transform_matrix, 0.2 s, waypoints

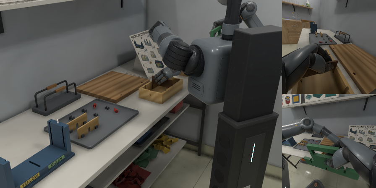R 319 -158 353, -36 56 -75, 84 54 0, 6, tips 17 34 124, 24 57 125, 6 57 125, -13 55 121. L 541 58 85, 59 42 -69, 50 -86 -10, 0, tips 17 -38 124, 24 -55 124, 6 -54 125, -13 -54 121. Base. Camera -870 828 708, 82 -39 -41, -42 -91 1
right matrix: -0.407 0.840 -0.358 0.319 0.630 0.542 0.556 -0.158 0.661 0.001 -0.750 0.353; gripper: 0.006; thumb: 0.017 0.034 0.124; index: 0.024 0.057 0.125; middle: 0.006 0.057 0.125; ring: -0.013 0.055 0.121
left matrix: 0.638 0.499 0.586 0.541 0.287 -0.861 0.421 0.058 0.715 -0.100 -0.692 0.085; gripper: 0.000; thumb: 0.017 -0.038 0.124; index: 0.024 -0.055 0.124; middle: 0.006 -0.054 0.125; ring: -0.013 -0.054 0.121
base: 0.000 0.000 0.000

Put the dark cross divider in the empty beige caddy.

right gripper: 0.000; thumb: 0.020 0.062 0.113; index: 0.023 0.039 0.118; middle: 0.006 0.051 0.122; ring: -0.013 0.051 0.119
left matrix: 0.637 0.500 0.587 0.541 0.293 -0.861 0.415 0.058 0.713 -0.092 -0.695 0.080; thumb: 0.020 -0.066 0.112; index: 0.023 -0.037 0.116; middle: 0.006 -0.044 0.120; ring: -0.013 -0.052 0.120
base: 0.000 0.000 0.001
